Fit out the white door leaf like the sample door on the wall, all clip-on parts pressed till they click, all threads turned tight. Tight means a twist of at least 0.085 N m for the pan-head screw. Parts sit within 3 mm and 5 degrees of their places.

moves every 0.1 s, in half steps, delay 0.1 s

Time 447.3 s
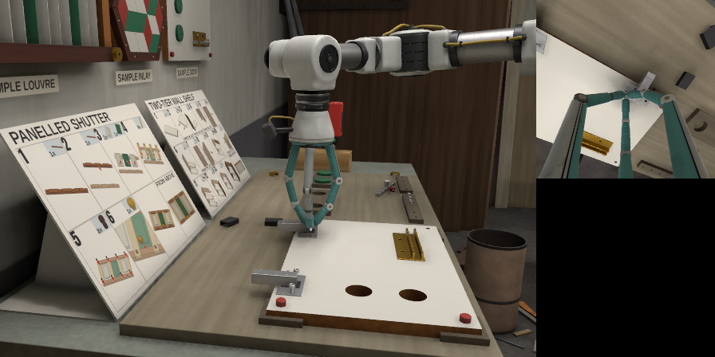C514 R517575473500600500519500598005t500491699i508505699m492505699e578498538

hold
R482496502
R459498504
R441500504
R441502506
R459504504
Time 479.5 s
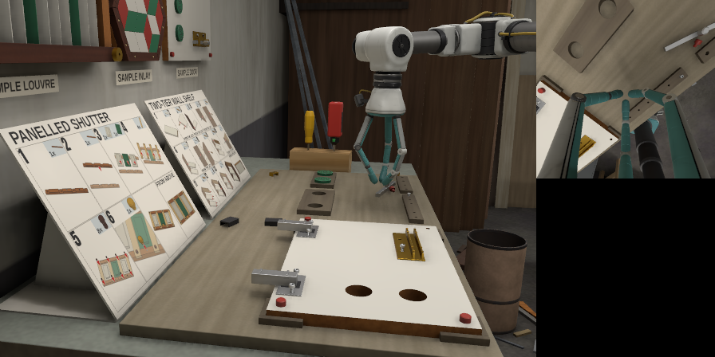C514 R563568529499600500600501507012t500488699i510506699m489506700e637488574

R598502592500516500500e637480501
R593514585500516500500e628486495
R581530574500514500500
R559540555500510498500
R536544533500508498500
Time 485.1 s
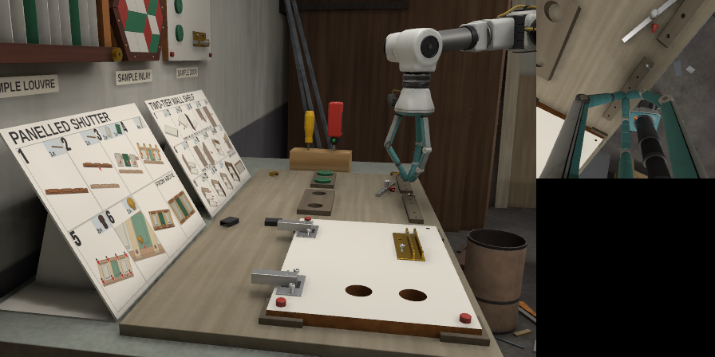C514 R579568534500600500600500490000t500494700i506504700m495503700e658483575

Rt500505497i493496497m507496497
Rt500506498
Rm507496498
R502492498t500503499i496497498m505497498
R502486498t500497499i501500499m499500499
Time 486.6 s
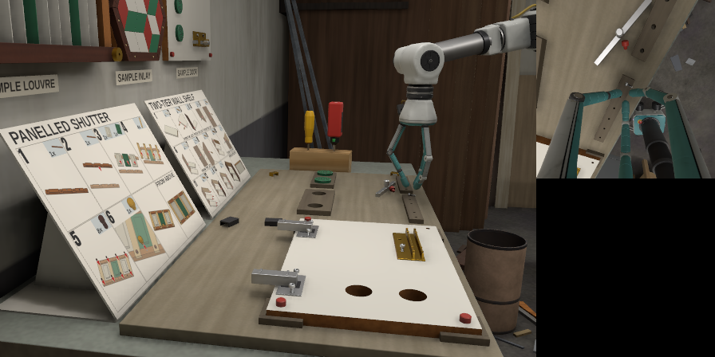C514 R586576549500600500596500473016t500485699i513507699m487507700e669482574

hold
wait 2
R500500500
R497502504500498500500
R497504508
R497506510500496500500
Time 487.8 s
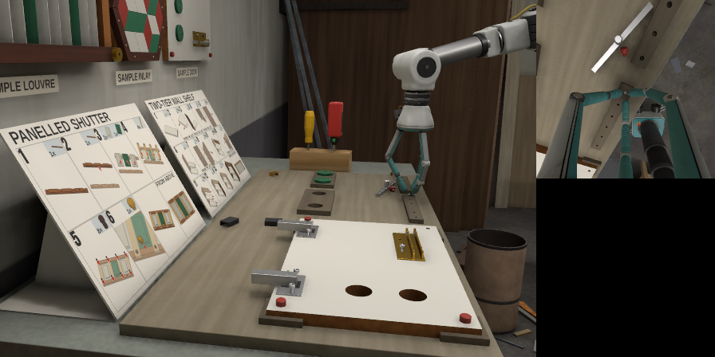C514 R586579552500600500597500475016t500485699i513507699m487507700e669482574

R500512498
R500512498
R500510498
R502506498
R502498498
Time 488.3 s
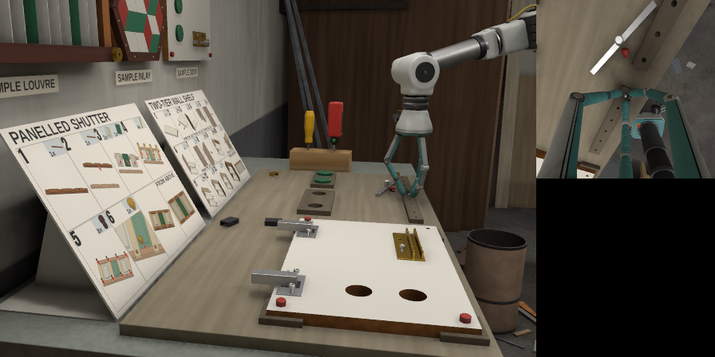C514 R585582553500600500597500476016t500485699i513507699m488507699e668482574

hold
hold
hold
hold
hold
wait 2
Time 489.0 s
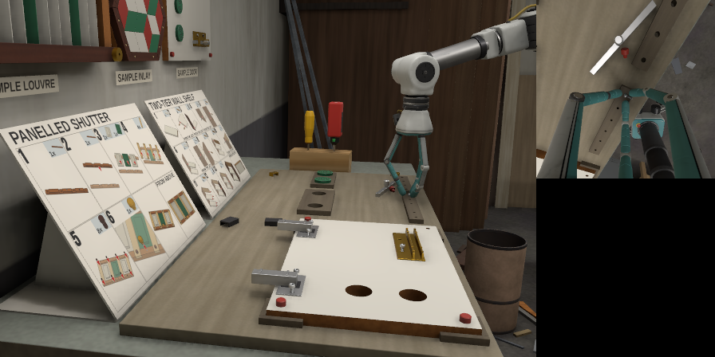C514 R586582553500600500597500476016t500485699i513507699m487507699e668482574

hold
hold
hold
hold
hold
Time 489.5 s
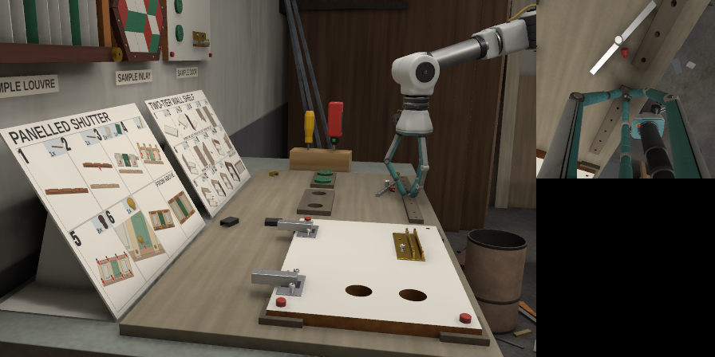C514 R586582553500600500597500476016t500485699i513507699m487507699e668482574

hold
Rt500505500i496498500m504498500
hold
Rt500499500i496498500m505498500
Rt500497500i496498500m504498500
Ri496498500m504498500
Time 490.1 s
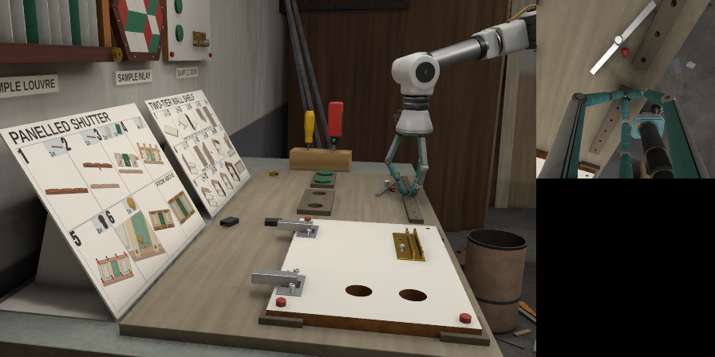C514 R586582553500600500597500476009t500488699i509505699m491505700e668482574

Ri496498500m504497500
Ri500501500m505497500
Rt500501499i499499499m501499499
Ri498499499m502498499
Rt500501500m501499499
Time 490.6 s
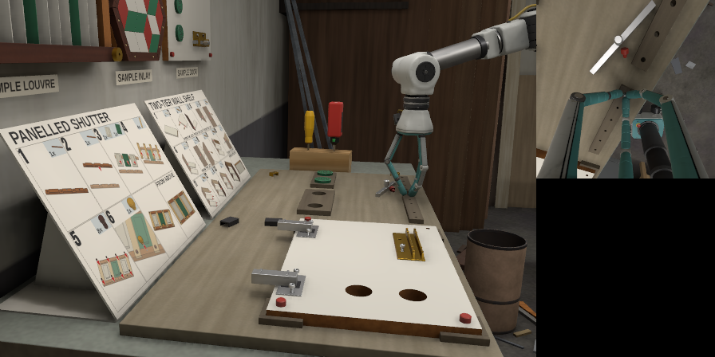C514 R586582553500600500597500476005t500487699i507504699m494504700e668482574

hold
hold
hold
hold
hold
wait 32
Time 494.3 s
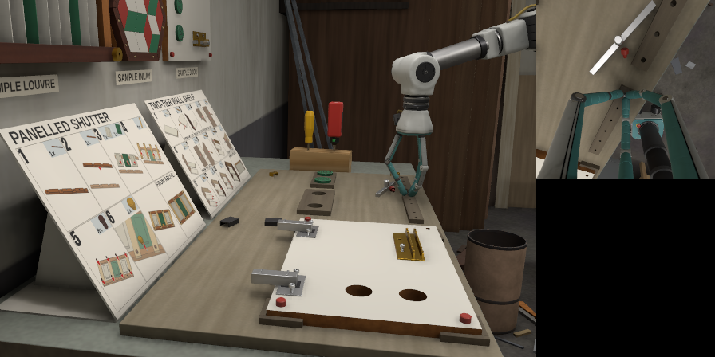C514 R586582553500600500597500476005t500488699i506504699m494504699e668482574

hold
hold
hold
hold
hold
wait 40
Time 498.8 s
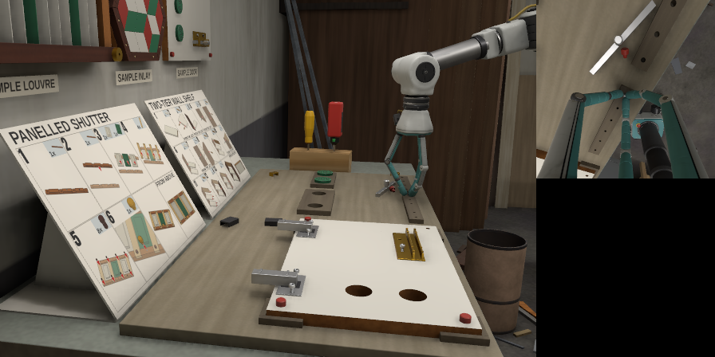C514 R586582553500600500597500476005t500488699i506504699m494504699e668482574

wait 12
Ri499500500m500499500
Ri502501500m497501500
Ri504502500m495502500
Ri505502500m495502500
R500498498i503502500
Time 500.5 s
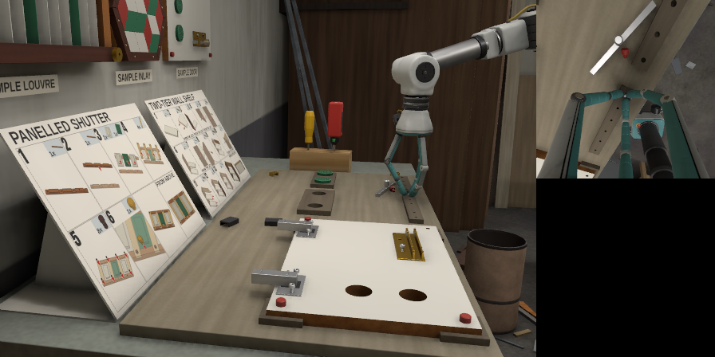C514 R586582553500600500597500476009t500488699i509505699m491505699e668482574

Rm498501500
Rm498501500
hold
Rm500500501
Rm501500500
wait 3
Rt500502500i499499500m501499500
Rt500504500i496498500m504498500
Rt500504500
Rt500504500i496498500m504498500
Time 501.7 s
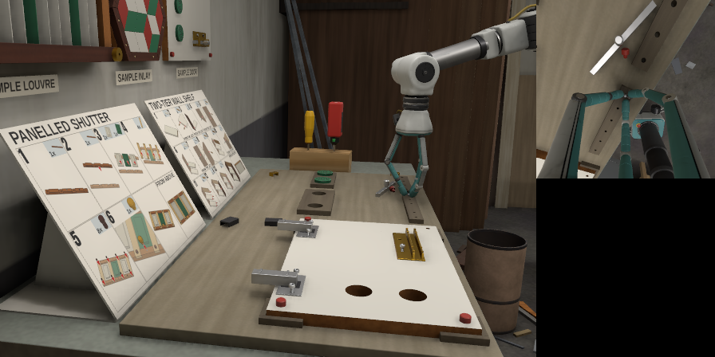C514 R586582553500600500597500476010t500489699i510506699m490506699e668482574

Rt500504500i496497500m504497500
Rt500501499i499499499m501499499
Rt500500499i499499499m501499499
hold
hold
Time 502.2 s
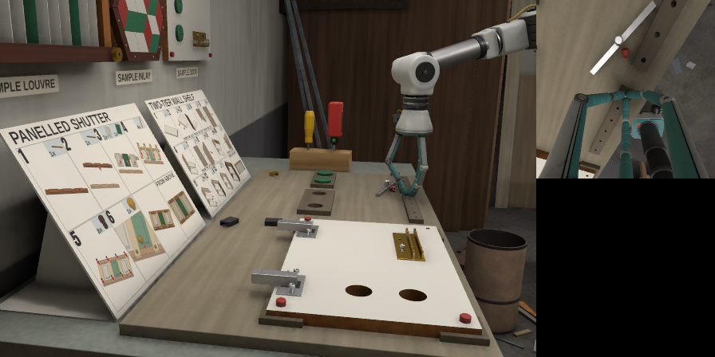C514 R586582553500600500597500476004t500492699i507505699m493504699e668482574

R501496496t500501500
R499496492500498500500
R496496485500484500500
R493496479500470500500
R488498468500458500500
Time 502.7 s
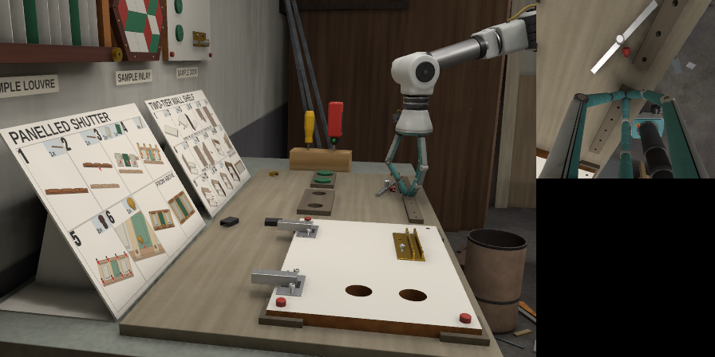C514 R585582552500600500598500478004t500492699i508505699m494504699e667482574

R485498460500452500500
R486500452500450500500
R489498450500452500500e475510505
R495500451500452500500
R497500459500450500500
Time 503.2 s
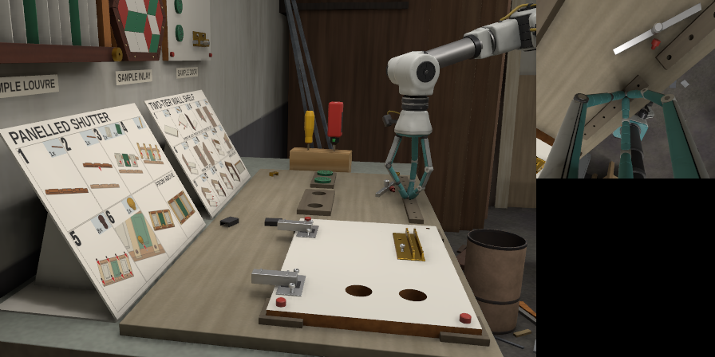C514 R583581545500600500600500508004t500492699i508506699m494504699e662482575

R500500472500434500500i499498500
R500498486500416500500e498500502
R501498494498404500500e502502500
R502498498498400500500
R502498498500398500500
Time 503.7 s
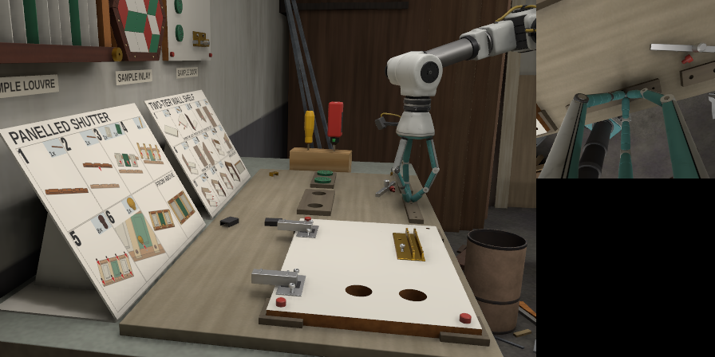C514 R582581539500600500584500554004t500492699i508505700m494504699e659483575

R500498498500404500500
R500498498500432500500e500504500
R500498498500464500500
hold
hold
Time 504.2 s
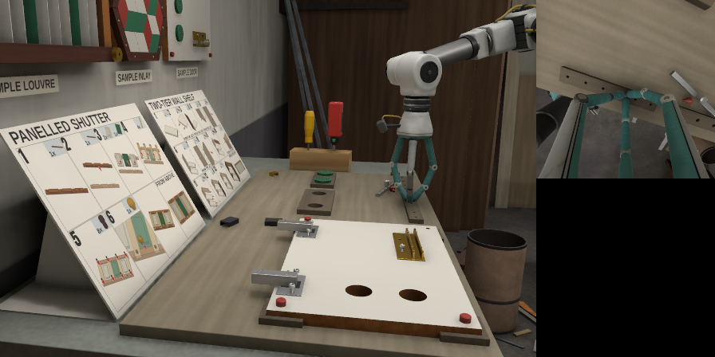C514 R582581539500600500533500594004t500492699i508505700m494504699e659483575

hold
hold
hold
R502500498
hold
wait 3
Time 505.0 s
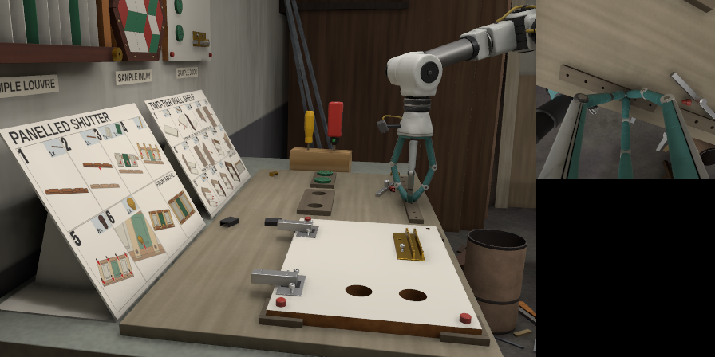C514 R582582539500600500532500595004t500492699i508505700m494504699e659483575

Rt500501500i500501500
Rt500499500i501501500m499501500
R502498498t500498500i502501500m498501500
Rt500497500i503501500m497502500
R502498498i502501500m498501500
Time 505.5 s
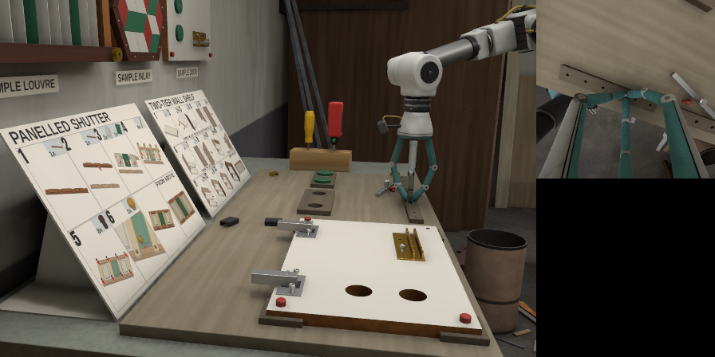C514 R582582539500600500532500595006t500490699i509505700m493504699e659483575

Rm498501500
Rt500499500
R500498498500492500500
R500500498500476500500m499500501
R500500498500472500500
R500500498500478500500
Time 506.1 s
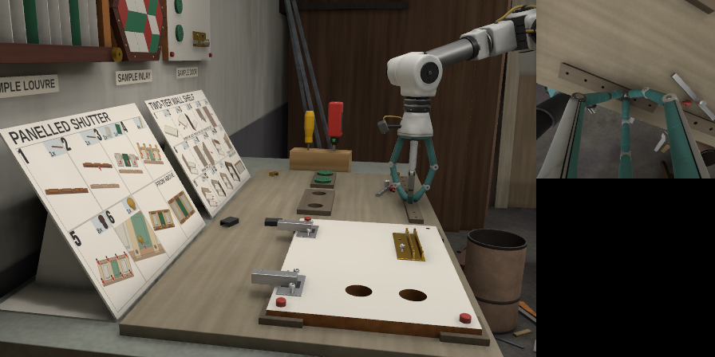C514 R582582539500600500527500596012t500488699i511506700m490506699e659483575

hold
Rm500501500
hold
hold
Rt500505500i496497500m504498500
hold
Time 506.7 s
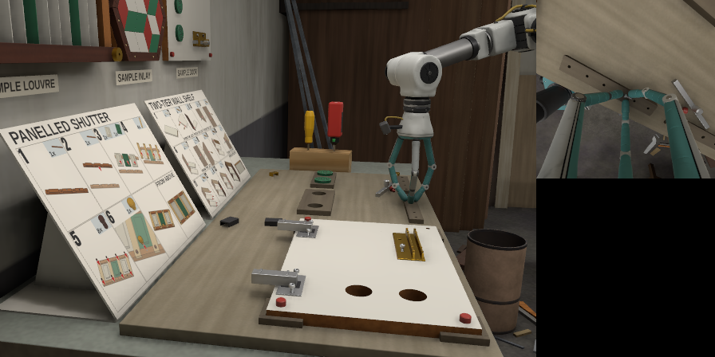C514 R582582539500600500518500598011t500488699i510507699m490506699e659482575

Rt500505500m504498500
Rt500501500i501500500m501500500
Rt500501499i498499499m502499499
hold
hold
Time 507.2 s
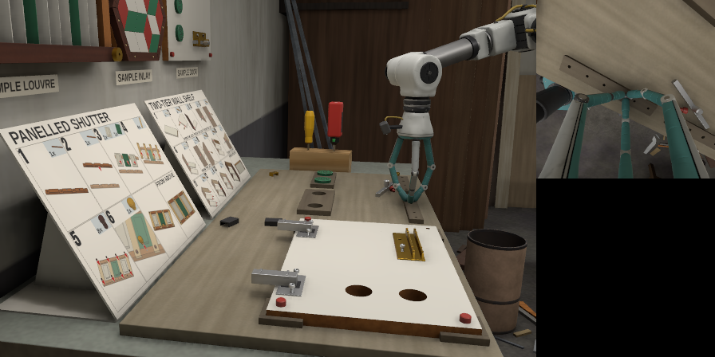C514 R582582539500600500518500598005t500492700i508505699m492504699e659482575

Rm501499500
hold
hold
R502506498i499499500
R502512498
R504514499
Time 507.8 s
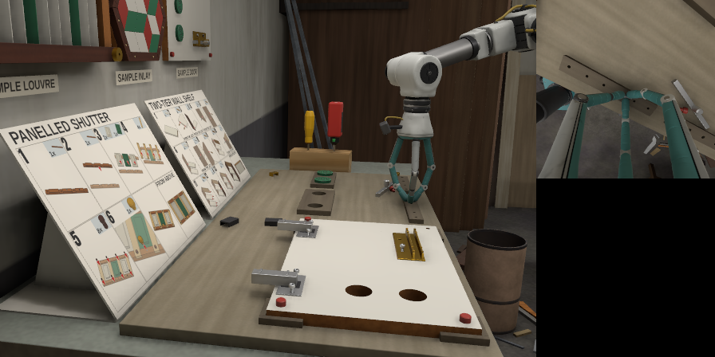C514 R582582539500600500518500598004t500491699i508505699m493504699e659482575

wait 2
R502512498
R502508498
R502504498
R502498498
R502494498498500500500
